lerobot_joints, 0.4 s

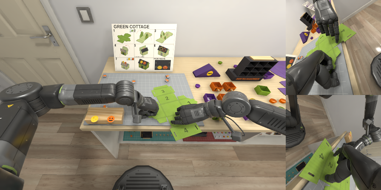R joints 61 74 -70 130 96 -46 -68, 356 -182 24, 41 11 -91, -26 97 0, 48, tips 15 4 125, 15 90 126, 6 43 74, -10 40 66, -22 39 60. L joints 82 29 -91 113 69 -53 14, 384 -33 2, -1 4 -100, -29 96 4, 0, tips 17 -24 106, 20 -35 72, 6 -43 75, -10 -40 66, -21 -39 59. Torso joints 257. Base. Head 0 45. Camera 107 -1 493, 65 0 -76, 0 -100 0
{"right_j1.pos": 61.3, "right_j2.pos": 74.4, "right_j3.pos": -70.3, "right_j4.pos": 129.5, "right_j5.pos": 96.2, "right_j6.pos": -46.3, "right_j7.pos": -68.2, "right_grip.pos": 50, "right_thumb_x.pos": 15.2, "right_thumb_y.pos": 3.7, "right_thumb_z.pos": 124.6, "right_index_x.pos": 14.7, "right_index_y.pos": 89.7, "right_index_z.pos": 126.1, "right_middle_x.pos": 6.0, "right_middle_y.pos": 43.2, "right_middle_z.pos": 74.4, "right_ring_x.pos": -10.0, "right_ring_y.pos": 40.0, "right_ring_z.pos": 66.1, "right_little_x.pos": -21.7, "right_little_y.pos": 39.4, "right_little_z.pos": 59.6, "left_j1.pos": 81.7, "left_j2.pos": 28.8, "left_j3.pos": -91.5, "left_j4.pos": 112.8, "left_j5.pos": 68.6, "left_j6.pos": -53.4, "left_j7.pos": 14.3, "left_grip.pos": 0, "left_thumb_x.pos": 16.9, "left_thumb_y.pos": -23.9, "left_thumb_z.pos": 106.3, "left_index_x.pos": 19.8, "left_index_y.pos": -34.9, "left_index_z.pos": 72.3, "left_middle_x.pos": 6.1, "left_middle_y.pos": -43.3, "left_middle_z.pos": 74.7, "left_ring_x.pos": -10.0, "left_ring_y.pos": -40.0, "left_ring_z.pos": 66.3, "left_little_x.pos": -21.5, "left_little_y.pos": -39.1, "left_little_z.pos": 59.1, "t1.pos": 256.7, "forward.pos": 0.0, "left.pos": 0.0, "turn_left.pos": 0.0, "pan.pos": 0.0, "tilt.pos": 45.1}

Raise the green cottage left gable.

{"right_j1.pos": 61.1, "right_j2.pos": 74.3, "right_j3.pos": -70.5, "right_j4.pos": 129.3, "right_j5.pos": 96.1, "right_j6.pos": -46.2, "right_j7.pos": -68.2, "right_grip.pos": 22, "right_thumb_x.pos": 15.8, "right_thumb_y.pos": 19.0, "right_thumb_z.pos": 124.2, "right_index_x.pos": 16.0, "right_index_y.pos": 74.7, "right_index_z.pos": 125.3, "right_middle_x.pos": 6.0, "right_middle_y.pos": 43.2, "right_middle_z.pos": 68.9, "right_ring_x.pos": -9.9, "right_ring_y.pos": 40.0, "right_ring_z.pos": 60.9, "right_little_x.pos": -20.4, "right_little_y.pos": 40.4, "right_little_z.pos": 55.4, "left_j1.pos": 81.6, "left_j2.pos": 27.0, "left_j3.pos": -91.3, "left_j4.pos": 111.2, "left_j5.pos": 68.5, "left_j6.pos": -53.6, "left_j7.pos": 14.5, "left_grip.pos": 0, "left_thumb_x.pos": 16.9, "left_thumb_y.pos": -24.2, "left_thumb_z.pos": 106.5, "left_index_x.pos": 19.7, "left_index_y.pos": -34.7, "left_index_z.pos": 72.3, "left_middle_x.pos": 6.1, "left_middle_y.pos": -43.2, "left_middle_z.pos": 74.7, "left_ring_x.pos": -10.1, "left_ring_y.pos": -40.1, "left_ring_z.pos": 66.5, "left_little_x.pos": -20.8, "left_little_y.pos": -39.1, "left_little_z.pos": 58.6, "t1.pos": 256.5, "forward.pos": 0.0, "left.pos": 0.1, "turn_left.pos": 0.0, "pan.pos": 0.1, "tilt.pos": 45.1}
